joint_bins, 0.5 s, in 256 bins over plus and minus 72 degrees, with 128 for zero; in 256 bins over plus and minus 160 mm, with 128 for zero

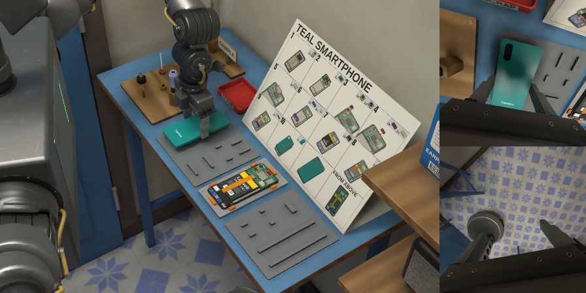R joints -15 121 7 119 -66 21 130, 372 -515 1058, 0 0 -100, 0 -100 0, 110. L joints 93 51 -117 124 -68 -12 2, 402 329 857, 0 -1 -100, 37 -93 1, 72. Torso joints 745. Base. Camera 260 -795 1939, 12 69 -72, 98 -19 -1

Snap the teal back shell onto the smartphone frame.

129 129 128 128 127 129 128 255 131 102 131 120 128 136 147 144 125 128 128 128
